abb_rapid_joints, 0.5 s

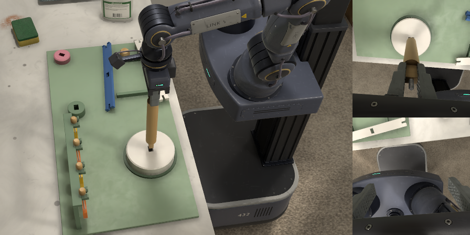R joints -46 -3 -1 105 -14 93 46, 263 -105 331, 0 0 -100, 0 -100 0, 110. L joints 5 6 -2 94 -20 79 -2, 400 335 258, 0 0 -100, 3 -100 0, 15. Torso joints 455. Camera 556 1132 1216, -16 -60 -78, -98 18 7
T_ROB_R: MoveAbsJ [-46.1,-3.2,-1.0,104.6,-14.1,93.1,46.2], vmax, fine, tool0;
T_ROB_R: g_MoveTo 110.0;
T_ROB_L: MoveAbsJ [4.7,5.5,-1.8,93.7,-20.0,79.0,-1.6], vmax, fine, tool0;
T_ROB_L: g_MoveTo 15.4;
Set_torso [455.0];

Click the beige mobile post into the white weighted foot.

T_ROB_L: MoveAbsJ [5.0,5.9,-2.0,95.0,-20.0,77.2,-1.5], vmax, fine, tool0;
T_ROB_L: g_MoveTo 0.0;
